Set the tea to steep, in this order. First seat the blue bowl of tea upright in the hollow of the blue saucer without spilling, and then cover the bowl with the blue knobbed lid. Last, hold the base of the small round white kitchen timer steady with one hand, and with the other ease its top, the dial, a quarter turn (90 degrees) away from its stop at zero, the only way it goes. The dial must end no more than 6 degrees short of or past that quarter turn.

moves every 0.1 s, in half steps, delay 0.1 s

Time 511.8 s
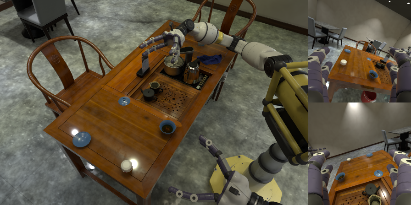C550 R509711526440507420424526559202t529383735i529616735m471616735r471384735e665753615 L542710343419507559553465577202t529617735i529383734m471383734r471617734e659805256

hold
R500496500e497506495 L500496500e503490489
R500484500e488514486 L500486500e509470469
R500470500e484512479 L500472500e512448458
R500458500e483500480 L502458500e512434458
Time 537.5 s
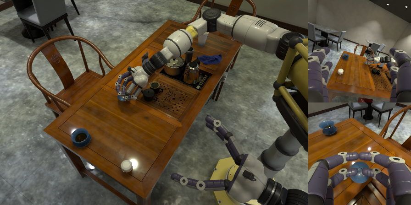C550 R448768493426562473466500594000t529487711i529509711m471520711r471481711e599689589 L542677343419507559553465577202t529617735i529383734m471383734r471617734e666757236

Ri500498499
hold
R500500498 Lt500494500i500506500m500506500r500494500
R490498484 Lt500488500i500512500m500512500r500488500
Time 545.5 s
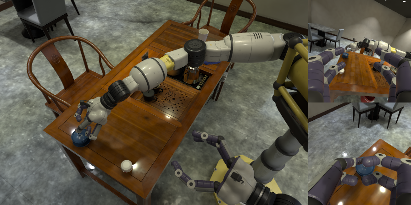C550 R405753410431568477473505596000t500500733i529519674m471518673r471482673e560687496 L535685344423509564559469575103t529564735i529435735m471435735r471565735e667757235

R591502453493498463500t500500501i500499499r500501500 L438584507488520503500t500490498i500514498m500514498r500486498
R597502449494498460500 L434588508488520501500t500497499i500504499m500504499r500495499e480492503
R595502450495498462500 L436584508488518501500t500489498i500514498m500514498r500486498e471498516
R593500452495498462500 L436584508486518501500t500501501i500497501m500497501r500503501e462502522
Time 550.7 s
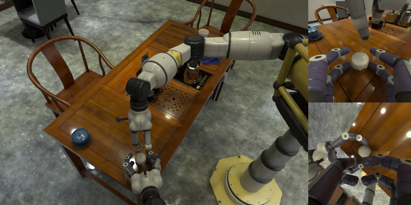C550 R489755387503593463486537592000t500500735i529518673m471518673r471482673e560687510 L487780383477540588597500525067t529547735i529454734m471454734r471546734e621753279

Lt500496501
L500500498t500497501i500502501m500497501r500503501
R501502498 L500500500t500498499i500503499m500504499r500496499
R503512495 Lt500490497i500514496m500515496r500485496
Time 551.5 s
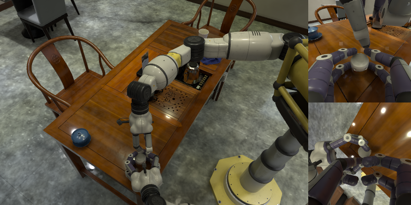C550 R490760385503593463487537592000t500500735i529518673m471518673r471482673e560689509 L487780384476541588597500526016t529524729i529482727m471460734r471541734e620753279

R510530489
R508526492 Lt500512504m500503501r500496501
R505520495 Lm500505500r500494500
hold
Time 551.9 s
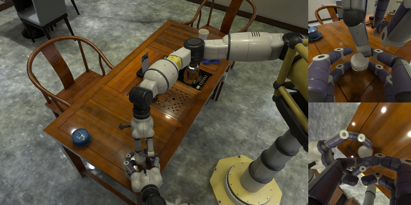C550 R492766383503593463486537592000t500500735i529518673m471518673r471482673e561692508 L487780384476541588597500526049t529538734i529463734m471458735r471542735e620753279

R500504500 Lm500506499r500493499
Lm500507499
R500500500 Lr500492498
R500502500 Lm500508498
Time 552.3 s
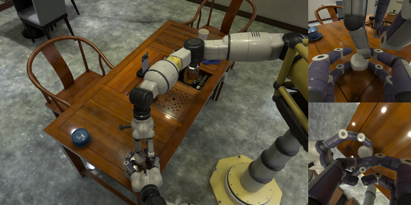C550 R492767383503593462486538592000t500500735i529518673m471518673r471482673e561692508 L487780384476541588597500526050t529538735i529462734m471458736r471541736e620753279

R498508500 Lm500509498r500491498
R498516500
R498518500 Lm500510497r500490497
R500516500
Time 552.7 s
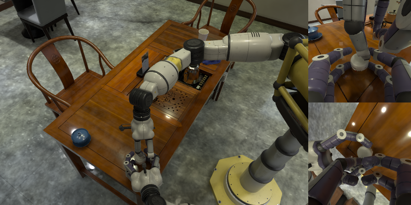C550 R492769383503593463487537592000t500500735i529518673m471518673r471482673e561693508 L487780384476541588597500526050t529538735i529462734m471459736r471541736e620753279

R500514500 Lm500511497r500489497
R500514500 Lr500489497
R498512499 Lm500512497
R495512497 Lr500488497
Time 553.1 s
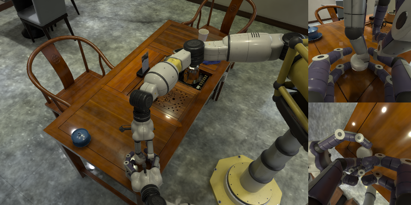C550 R492771383503593462486538592000t499499735i529518673m471518673r471482673e561695508 L487780384476541588597500526050t529538735i529462734m471459735r471541735e620753279

R494512493 Lm500513496
R492510494 Lr500487496
R490510494t501502500 Lm500514496
R488510493 Lm500515496
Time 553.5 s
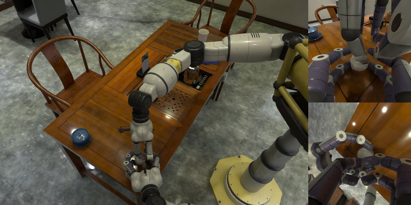C550 R491771381503592462486538591000t499498735i529518673m471518673r471482673e561695506 L487780384476541588597500526050t529538735i529462734m471459735r471540735e620753280

R486510493 Lr500487496
R484510496t502504499 Lm500516496r500486496
R485508500
R486508501t502505499 Lm500517496
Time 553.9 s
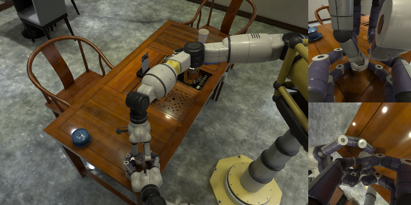C550 R488771380503592462486538591000t499498735i529518673m471518673r471482673e561694503 L487780384476541588597500526050t529538735i529462734m471459735r471540735e620753280

R488508501 Lr500485496
R488510503 Lm500518495
R489510505t501506498 Lm500519495r500484496
R491510504
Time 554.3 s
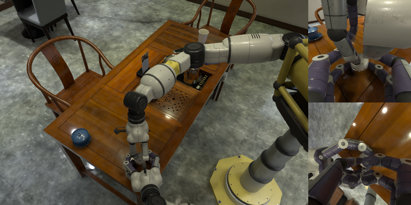C550 R486771380503592462486538591000t500498736i529518673m471518673r471482673e561694501 L487780384476541588597500526050t529538735i529462734m471459735r471540735e620753280

Rt501506497 Lm500520495
Lr500483496
Lm500521495
Rt501505498 Lr500482496
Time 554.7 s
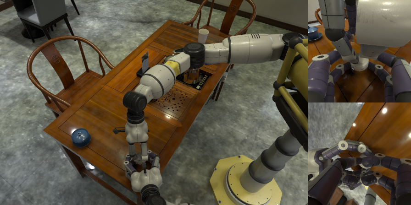C550 R485771380503592462486538591000t501500735i529518673m471518673r471482673e561694500 L487780384476540588597500526050t529538735i529462734m471459735r471540735e620753280

hold
R497508505t500506498 Lm500522494
R496508507 Lr500481495
R494508508
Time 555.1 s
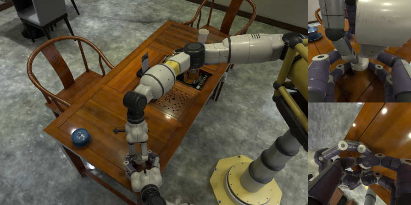C550 R484771380503592462486538591000t501500735i529518673m471518673r471482673e561694500 L487780384476540588597500526050t529538735i529462734m471460735r471541735e620753280

R494510508 Lm500522493r500480495
Lm500523493
R499508504 Lr500479494
R501496504
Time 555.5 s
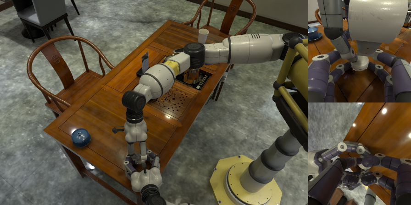C550 R483771381503592462486538591000t500500735i529518673m471518673r471482673e561694500 L487780384476540588597500526050t529538735i529462734m471460735r471541735e620753280

R501484504t500505497 Lm500524493r500478494
R500476502
R500474500t500497501 Lr500477494
R500486500t500495502 Lm500525492
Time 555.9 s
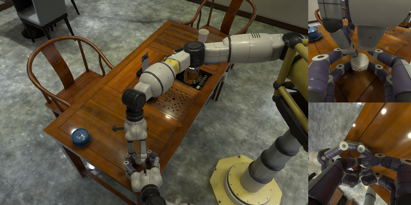C550 R483767381502593462486538592000t500505732i529518673m471518673r471482673e560692501 L487780384476541588597500526050t529538735i529462734m471460735r471541735e620753279

hold
Lr500476493
R500500498 Lm500525492
Lm500526492r500475493
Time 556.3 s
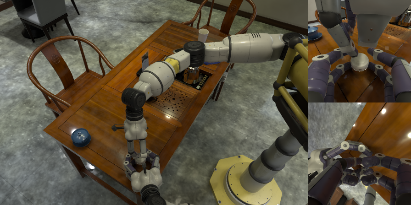C550 R483766381503593463486538592000t500500734i529518673m471518673r471482673e560691500 L487780384476541588597500526050t529538735i529462734m471460735r471541735e620753279

R500500500
R501490504 Lt500512500i500487500m500513494r500487495
R498472507 Lt500521500i500479500m500502495r500498496
R501448514 Lm500498496r500502496
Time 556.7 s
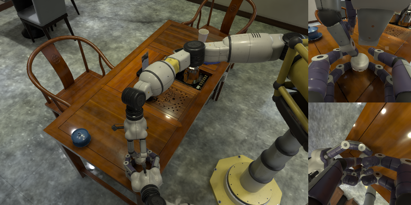C550 R483765381503593462487538592000t500500734i529518673m471518673r471482673e560691500 L487780384476541588597500526062t529544735i529457734m471460734r471541734e620753279

R513430519 Lt500510500i500489500m500495498r500505498
R537426526 Lm500493500r500507499
R567438529 Lm500490502r500510501
R583456527 Lm500488503r500512502
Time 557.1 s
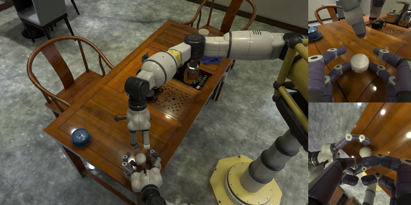C550 R489751386501593462487537592000t500500734i529518673m471518673r471482673e560685508 L487780384476541588597500526091t529559735i529442734m471454731r471547732e620753279

R582470525 Lm500489503r500510503
R566480518
R547488513
R526494506
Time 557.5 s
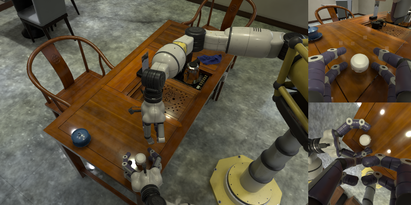C550 R504744391500593462486537592000t500500734i529518673m471518673r471482673e562683523 L487780384476541588597500526091t529559735i529442734m471442734r471558734e620753279

hold
hold
hold
R500500500 L502498491
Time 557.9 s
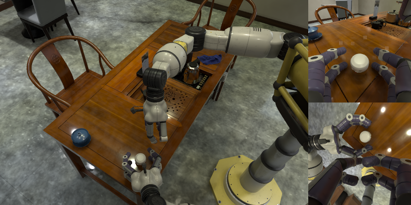C550 R507744391502593462486538592000t500500734i529518673m471518673r471482673e562683525 L487780384476541588597500526091t529559735i529442734m471442735r471558735e620753279

L505496478
L511488460
L516478447
L516464440
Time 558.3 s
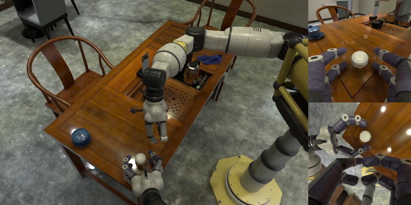C550 R507744391503593462486538592000t500500734i529518673m471518673r471482673e562683524 L488778378476541588596500526091t529559735i529442734m471442735r471558735e622753276

L518450438
L515444445
L511448454e503486472
L508458467
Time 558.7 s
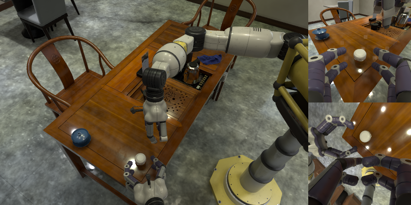C550 R507744391503593462486538592000t500500734i529518673m471518673r471482673e562683524 L492768366475541588596501527092t529559735i529442734m471442735r471558735e626751266

L507474478
L503482487
hold
hold
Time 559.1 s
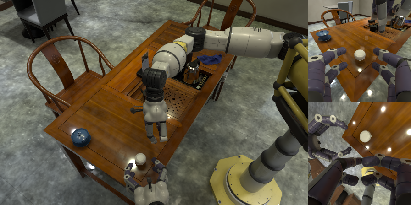C550 R507744391503593462486538592000t500500734i529518673m471518673r471482673e562683524 L493762361476541588596500526092t529559735i529442734m471442735r471558735e626749262

L500500502
hold
hold
hold
